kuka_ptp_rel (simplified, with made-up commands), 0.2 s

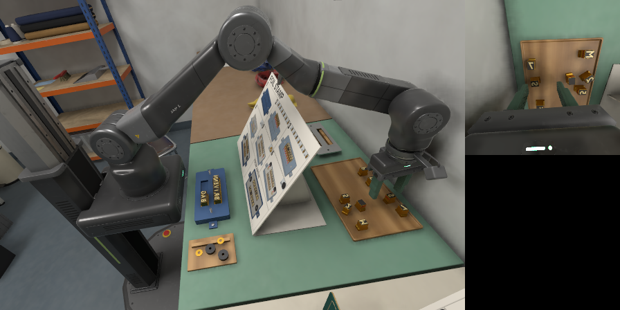R joints 12 67 41 0 71 74, 739 -206 50, 0 0 -100, -100 -7 0, 58. Torso joints 444. Base. Camera 370 -568 541, -1 78 -62, 98 -10 -14

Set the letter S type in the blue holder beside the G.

PTP_REL {A1 0.02, A2 0.13, A3 -0.03, A4 0.01, A5 -0.07, A6 -0.53}
